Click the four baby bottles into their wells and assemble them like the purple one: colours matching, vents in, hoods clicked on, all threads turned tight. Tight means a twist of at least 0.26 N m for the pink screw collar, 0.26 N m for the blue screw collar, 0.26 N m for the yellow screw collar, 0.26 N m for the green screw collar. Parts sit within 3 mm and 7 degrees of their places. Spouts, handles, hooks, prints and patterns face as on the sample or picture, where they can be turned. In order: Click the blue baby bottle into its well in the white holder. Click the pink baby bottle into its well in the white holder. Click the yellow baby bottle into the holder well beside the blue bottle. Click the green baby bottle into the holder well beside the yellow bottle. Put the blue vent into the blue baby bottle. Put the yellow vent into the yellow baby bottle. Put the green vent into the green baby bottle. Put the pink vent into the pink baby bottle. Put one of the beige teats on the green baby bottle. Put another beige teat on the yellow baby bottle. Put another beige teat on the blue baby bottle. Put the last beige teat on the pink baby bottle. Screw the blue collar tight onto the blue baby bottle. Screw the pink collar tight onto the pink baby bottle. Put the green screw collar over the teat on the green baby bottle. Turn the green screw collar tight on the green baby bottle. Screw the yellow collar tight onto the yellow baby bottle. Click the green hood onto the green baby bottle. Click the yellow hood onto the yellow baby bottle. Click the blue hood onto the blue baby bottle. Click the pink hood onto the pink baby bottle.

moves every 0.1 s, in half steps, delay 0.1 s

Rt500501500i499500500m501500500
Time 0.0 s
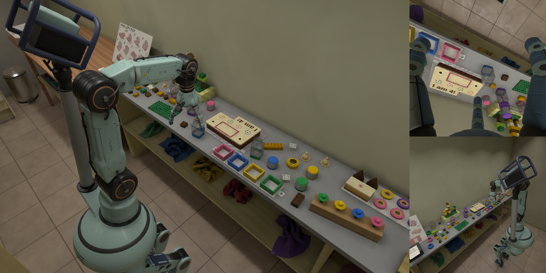C542 R477691483500600500435500576142t500418647i571541647m429541647e417613421

R500500503t500512500i490494500m510494500
R500498506
R501500511t500510499i491495499m509495499
R501504517t500507499i491495499m509495499
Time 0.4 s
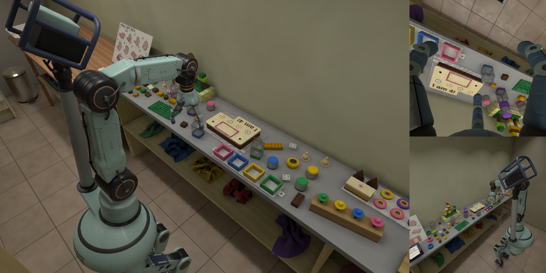C542 R477691484500600500435500576125t500429647i561535647m439535647e418613422

R503508521t500506500i490495500m510495500
R503512524t500505500i490494500m510494500
R502514528t500506500i489494500m511494500
R501516533t500507500i490494500m510494500
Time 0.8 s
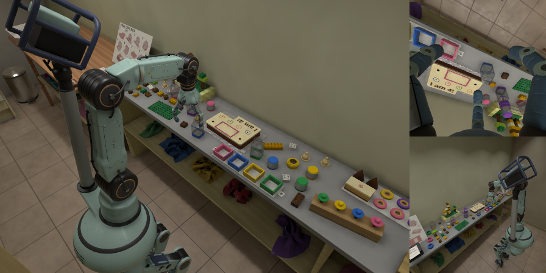C542 R478693489500600500435500576103t500437647i550529647m450529647e420614424

R503520534t500508500i490494500m510494500
R503520537t500509500i490494500m510494500
R503520539t500509500i495497500m505497500
R503522542t500509500i496497500m504497500
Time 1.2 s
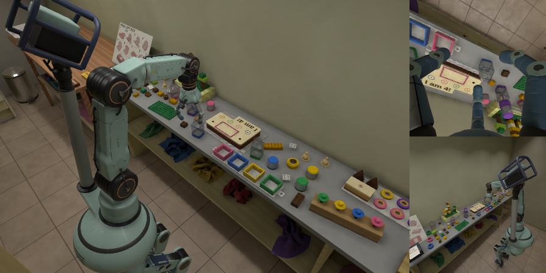C542 R478697497500600500435500576077t500447646i538522647m462522647e425615430

R503522542t500511500i496498500m504498500
R505522541t500503500i494497499m506497499
R503522539t500514497i480488494m520488494
R503522539t500505499i494497499m506497499
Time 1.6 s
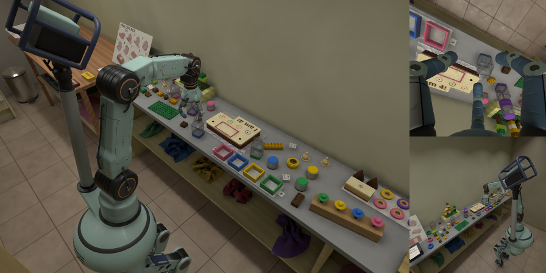C542 R479702506500600500435500576062t500457646i532519646m468519646e430617437

R503522539t500516497i486492496m514492496
R503522542t500497502i510506503m490506503
R505522541
R505522541
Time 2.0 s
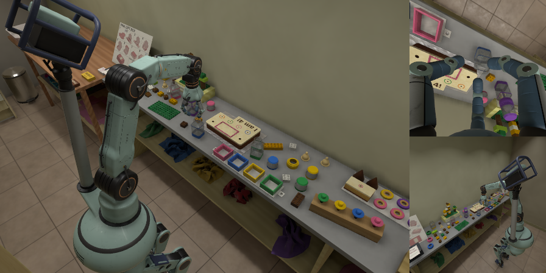C542 R480707515500600500435500576045t500466646i525515645m475515645e434620444

R503522539
R502522538i502501500m498501500
R503522537
R502524531
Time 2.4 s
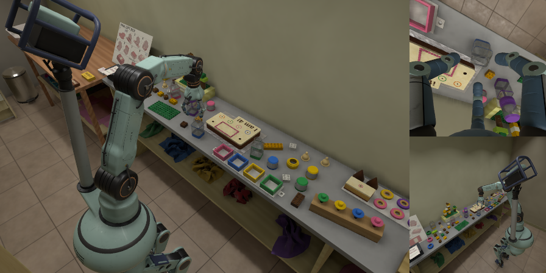C542 R481711523500600500435500576060t500461647i533519647m467519647e437624451

R502524525
R502522520
R501520514
R501518508
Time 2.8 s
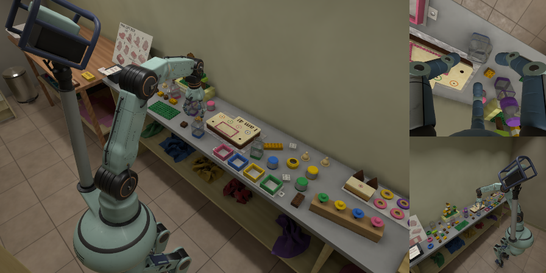C542 R481716528500600500435500576061t500461647i533519647m467519647e439628457

R500514506
R500510503
R500506500
R500504500
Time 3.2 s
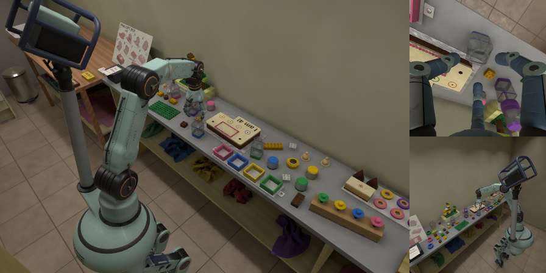C542 R481719530500600500435500576061t500461647i533519647m467519647e440629458

hold
hold
R500502500t500502500i499499500m501499500
R500510500t500506500i496497500m504497500
R500522500
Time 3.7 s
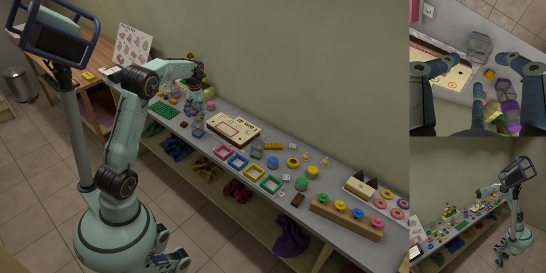C542 R481720530500600500435500576061t500462647i533519647m467519647e440629458

R500536500t500506500i496498500m504498500
R500544500t500506500i496498500m504498500
R500536500t500506500i496498500m504498500
R500524500t500506500i496498500m504498500
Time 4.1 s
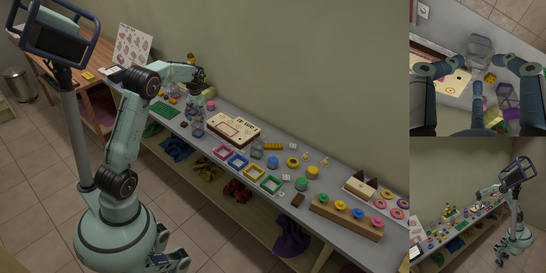C542 R481727530500600500435500576048t500470647i528516647m472516647e441630460

R500512500t500506500i496498500m504498500
Rt500506500i496498500m504498500
Rt500501500i500499500m504498500
Rt500502499i499499500m501499500
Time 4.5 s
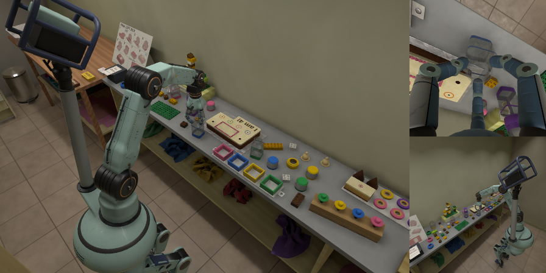C542 R481730530500600500435500576038t500476647i525515647m476514647e442631461

Rt500506497i493496497m506496497
Rt500510496i488494496m509494496
R500498500m509494496
R500484500i490493496
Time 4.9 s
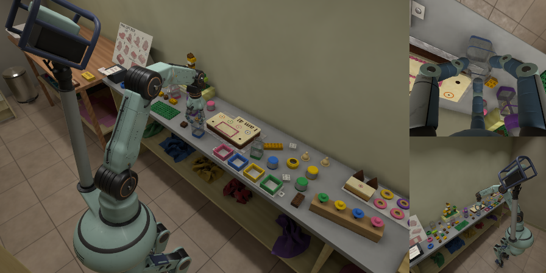C542 R481730530500600500435500576036t500477646i524514646m477513646e442631461

R500468500
R501448498500502500500
R505434494500504500500
R518440479500506500500
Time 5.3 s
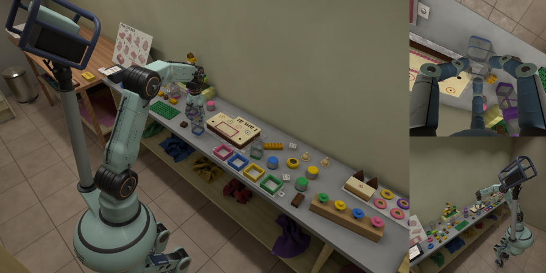C542 R481723530500600500435500576035t500477646i524514646m477513646e441630459

R532454462500506500500
R551474443500506500500
R562492430500506500500
R569498422499506502500
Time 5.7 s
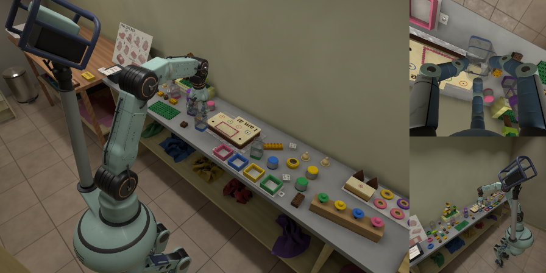C542 R488713522500600501439500579035t500477646i524514646m477513646e440626453

R569498422498506499500
R569500422498506499500
R568500424498506499500t500509497i489492496m511494496
R571500423498506499500t500508497i490493496m510495496
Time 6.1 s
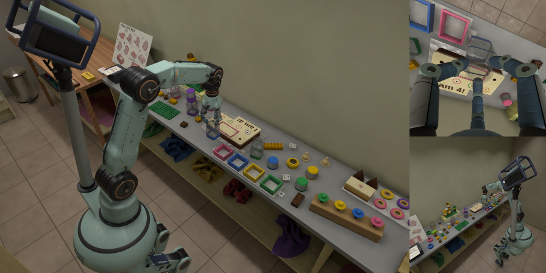C542 R503713505500600500443500582035t500477646i524514646m477513646e443625447

R571500423500506500500t500509497i489493496m511494496
R568500424500506500500m510495496
R566502425498504499500
R560508433498504499500t500508497i490494496m509495496
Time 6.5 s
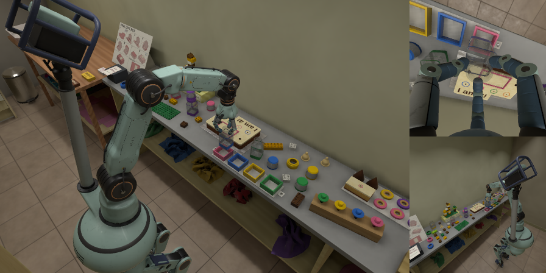C542 R517713490500600501446499584035t500477647i524514647m478513646e448625443

R551514443t500509497i488493495m510494496
R532522462t500508497i490493496m509494497
R517524480
R505516494
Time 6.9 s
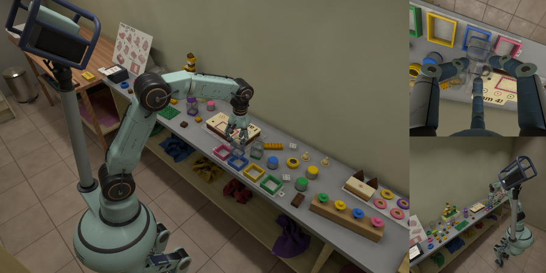C542 R529716475500600500448499585035t500477647i524514647m478513646e454628440

hold
hold
hold
R501504498500502500500t500510496i488493495m511493495
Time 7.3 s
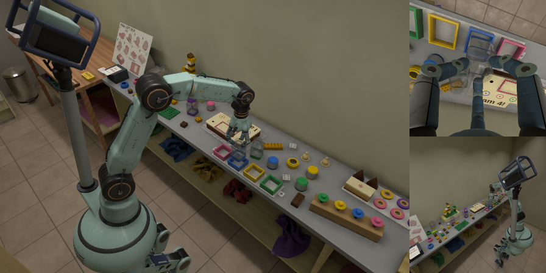C542 R530718474500600500448500585035t500477647i524514647m478513647e454628441

R503510497502504501500t500514494i483490492m516491492
R503520497502504501500i482489492m516490492
R501526498502502501500
R500530500
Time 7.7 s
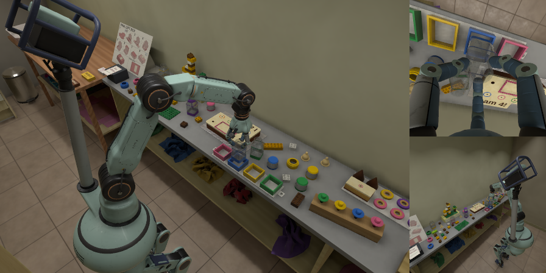C542 R530720474500600501450499586034t500478647i524514646m478513646e455629441

R499534502
R499534502
R502530501
R500524500
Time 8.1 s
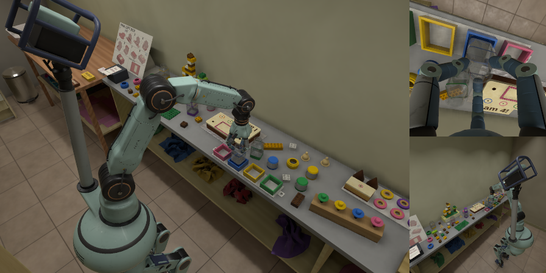C542 R530728474499600501450499587034t500477647i524514646m478513646e457630442

R500522500t500515494i481489491m517490492
R503526500t500516493i479487489m519488490
R503530500t500519491i477486488m522487488
R503530500t500519491i476486488m523486488
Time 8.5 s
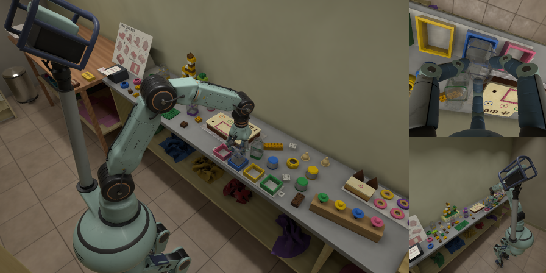C542 R530729474499600501450499587034t500478646i524514646m478513646e458631442

R503528500
R502518501
R502508501
R502506501
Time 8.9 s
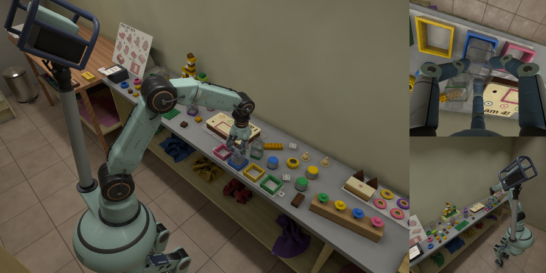C542 R530729474499600501450498587034t500479646i524515645m479514645e458631442

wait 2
R502502501
R502498501
R502498501
hold
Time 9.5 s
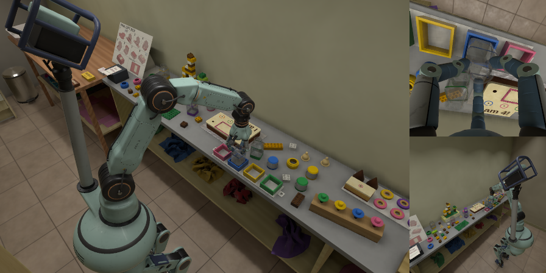C542 R530729474499600501450499587034t500479646i524514645m479514646e458631442

hold
Rt500510496i487492495m512492495
R502500501t500501500i499500500m501500500
Rt500498500i502501500m498501500
R500498500t500496500i503502500m497502500
R500486500t500487500i509505500m491505500
R500466500t500485500i511506500m489505500
R500444500498500499500t500489500i506503500m492503500
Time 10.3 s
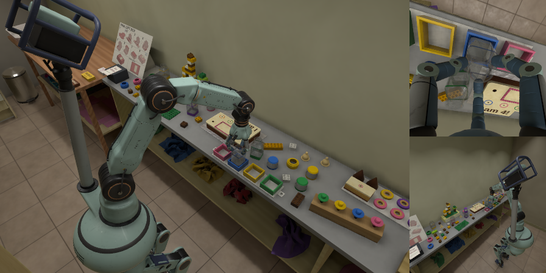C542 R530728474499600501450499587045t500472646i529517646m474516646e457630442

R500430500t500496500i501500500
R498422499
R500422500
R500442500
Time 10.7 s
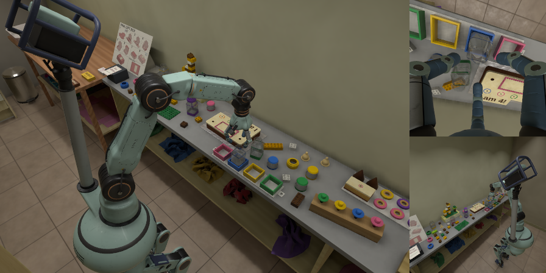C542 R530713474500600501450500587062t500462646i534520646m467519646e453627440

R500462500498500499500
R500480500
hold
hold
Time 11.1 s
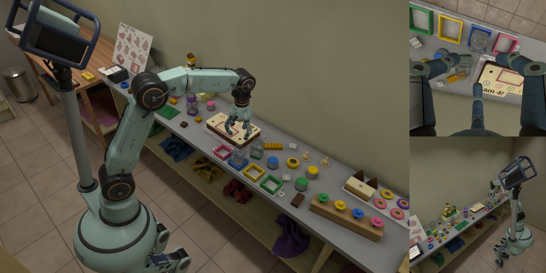C542 R530704474501600500450500587061t500462646i534520646m467519646e451626439

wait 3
B501503500
B502506500
B502508500
B503511500
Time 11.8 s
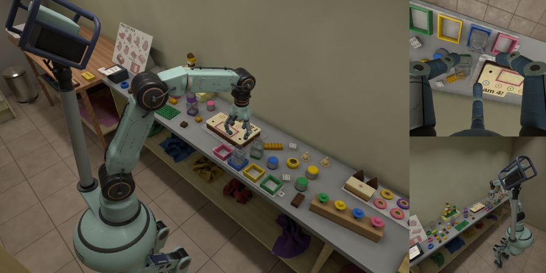C542 R530704475500600500450500587061t500462646i534520646m467519646e451626440

B504514500
B504516500
B505519500
B506522500
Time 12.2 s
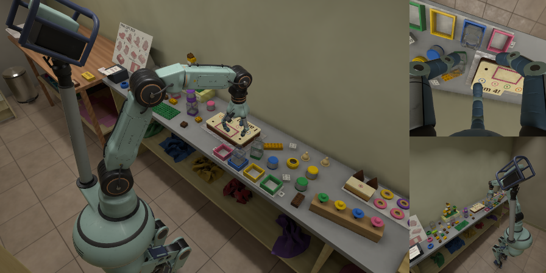C542 R527704480500600500450500587061t500462646i534520646m467519646e448626446

B507524500
B507526499
B508528499
B508530500
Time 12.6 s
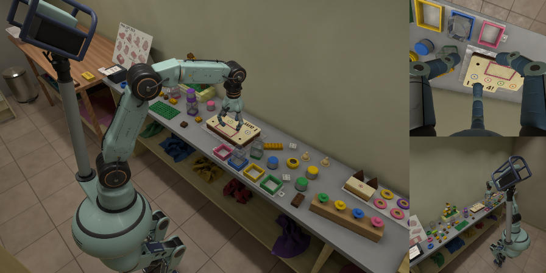C542 R523704490500600500450500587061t500462646i534520646m467519646e444626455

B509532500
B509534500
B510535500
B510536500
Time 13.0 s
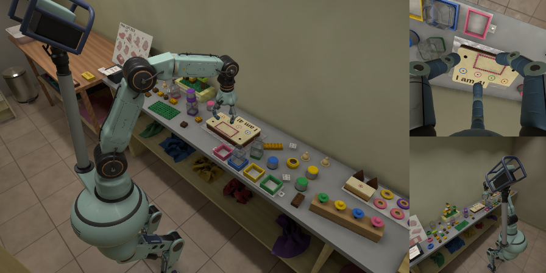C542 R516704503500600500450500587061t500462646i534520646m467519646e438626468

B510537499
B510538499
B511538500
B511539500
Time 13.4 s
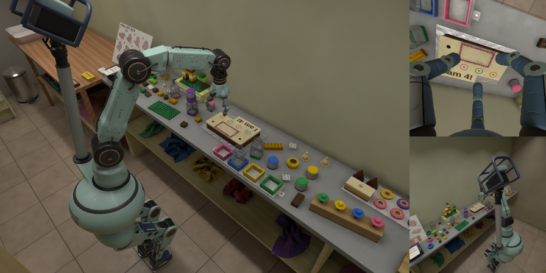C542 R509704518500600500450500587061t500462646i534520646m467519646e431626483

B510539500
B510539500
B511539500
B511539499
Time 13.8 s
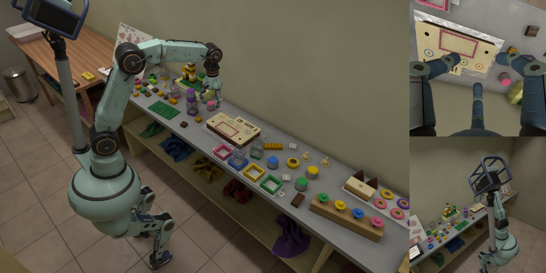C542 R501704534501600500450500587061t500462646i534520646m467519646e423626500

B511539499
B510538500
B510536500
B510534500
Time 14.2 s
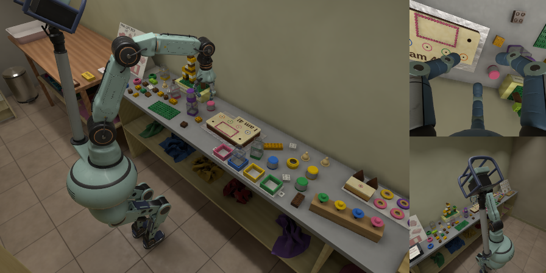C542 R494704550501600500450500587061t500462646i534520646m467519646e415626516

B509533500
B509532500
B509531499
B508529499
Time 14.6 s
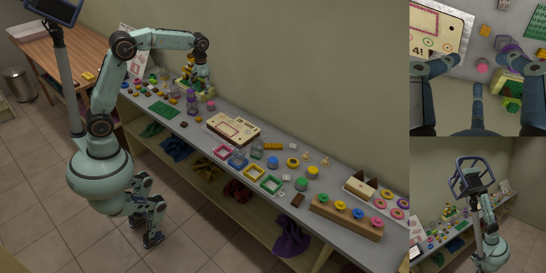C542 R488704564500600500450500587061t500462646i534520646m467519646e409626530

B507527500
B506524500
B506522500
B505520500
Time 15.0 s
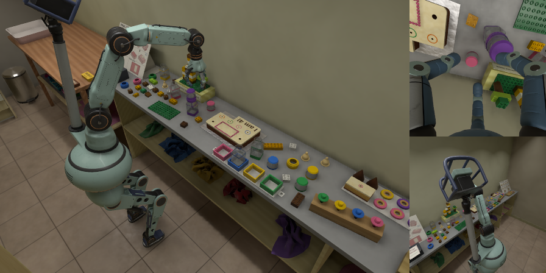C542 R482704575501600500450500587061t500462646i534520646m467519646e404626541

B505517500
B504514500
B503512500
B503509500
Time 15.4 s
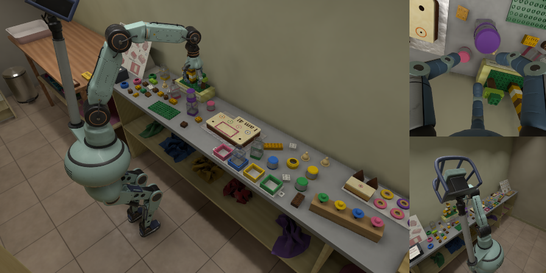C542 R479704582501600500450500587061t500462646i534520646m467519646e400626548

B502506500
B501503500
hold
hold
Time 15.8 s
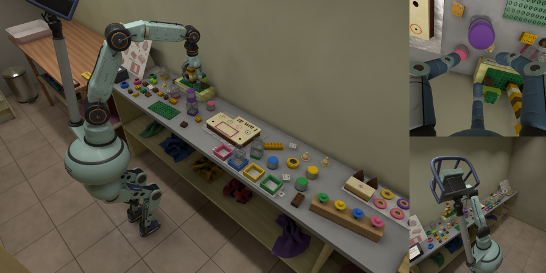C542 R478704585500600500450500587061t500462646i534520646m467519646e399626551

hold
hold
R491500511
R479502522
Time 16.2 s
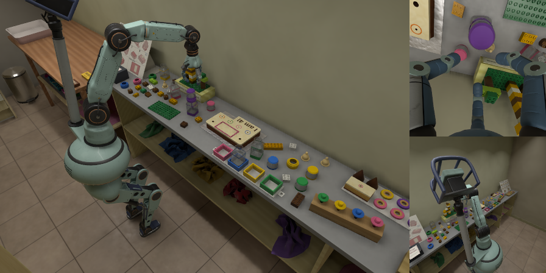C542 R478704585500600500451500587061t500462646i534520646m467519646e399626551

R463508537
R453516549
R445524561
R437528567
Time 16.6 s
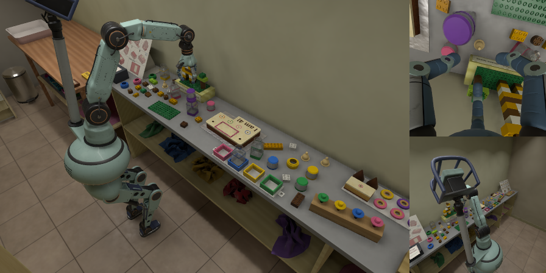C542 R469707594501600500450501587061t500462646i534520646m466519646e396625552

R436528569
R436528569
R436528569
R437530567
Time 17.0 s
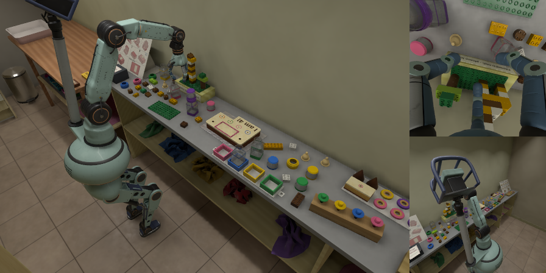C542 R455713610501600499450501587061t500462646i534520646m466519646e392624556

R444534560
R457536547
R473534529
R488526514
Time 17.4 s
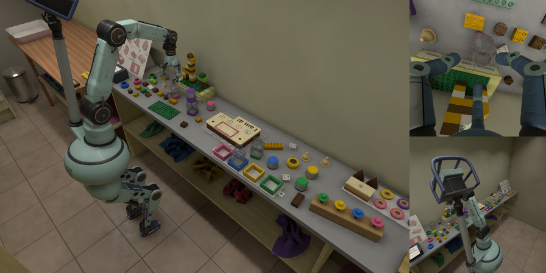C542 R444720622501600499450501587061t500462646i534520646m466519646e390625561

R496514505502500501500
hold
hold
hold
R500508497t500505500i496498500m504498500
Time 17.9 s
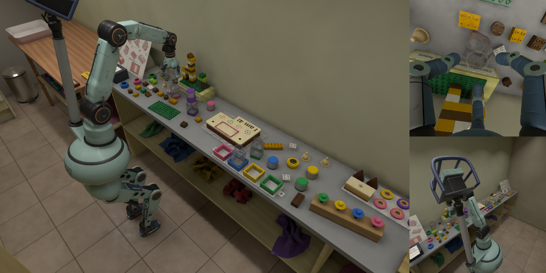C542 R443723623500600500450500587061t500462646i534520646m466519646e390626562

R500516494
R500522494t500505500i496498500
R500524497t500505500i496498500m504498500
R501522498t500504500i497498500
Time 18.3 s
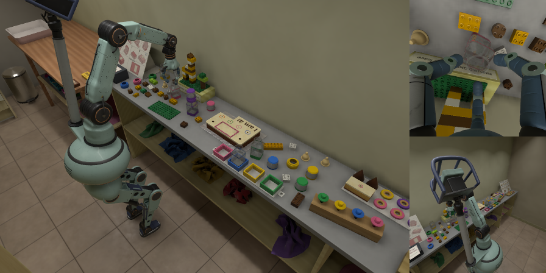C542 R443726622500600500450500587053t500467646i530518646m470518646e391626563

R500516500t500505500i497498500m503498500
R500508500t500504500i497498500m503498500
Rt500504500i497498500m503498500
Rt500504500i497498500m503498500
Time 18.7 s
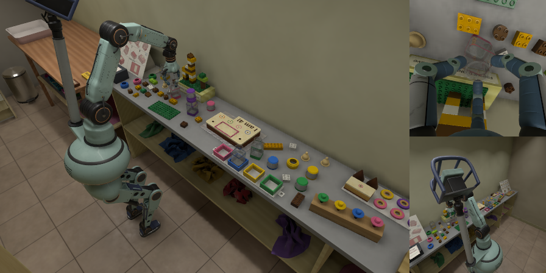C542 R443730622500600500450500587043t500473646i527515646m473515646e392627564

Rt500504500i497498500m503498500
Rt500499500i501500500m503498500
Rt500502499i497498499m503498499
R500498500t500507497i491495497m508495497
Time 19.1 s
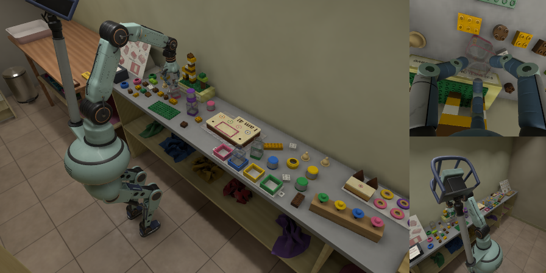C542 R443730622500600500450500587039t500475647i525514647m476514647e392627564

R500482500t500509497i490495496m508495496
R501462498m508495497
R502436494500498500500t500507498
R505416488
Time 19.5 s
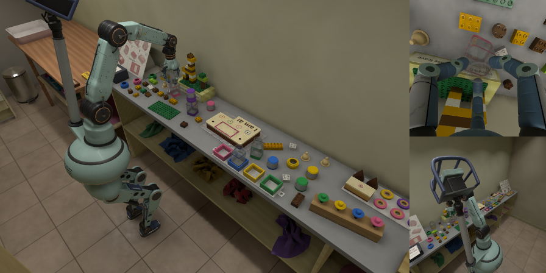C542 R443724622500600500450500587036t500476646i524514646m476514646e391626562

R510404479500498500500i491495497m509495497
R516402469t500508497i491494497m510495496
R522408459499496502500t500509496i489493496m511494495
R528418448t500510496i488493495m513493495
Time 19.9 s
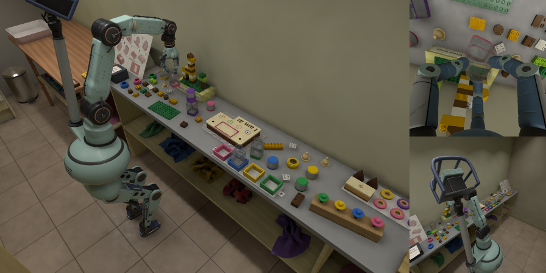C542 R446703616500600501449500586036t500476646i524514646m477514646e387622556

R535432438500496500500i487493495
R538440427500496500500m512492495
R544452417498496499500
R550464411498496499500
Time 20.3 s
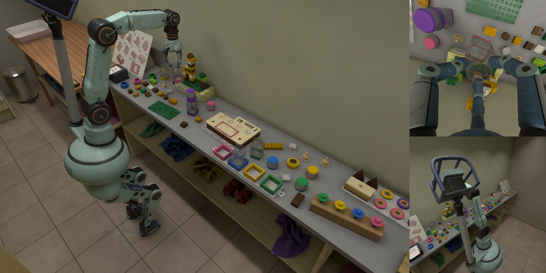C542 R452689604500600501447499584036t500477646i524514646m477514646e384620550

R552476408499496502500
R552484405499496502500
R555492402498496499500
R555496402498496499500
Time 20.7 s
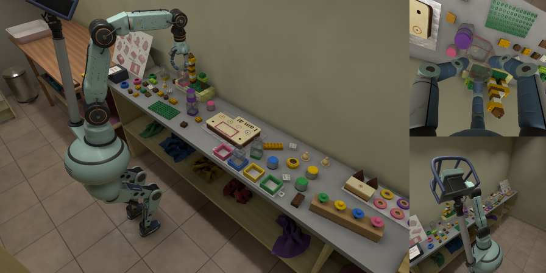C542 R465683581499600501444499583036t500477646i524514646m477514646e386619546

R553498401498496499500
R555500402498496499500
R555502402498496499500
R553502404498496499500
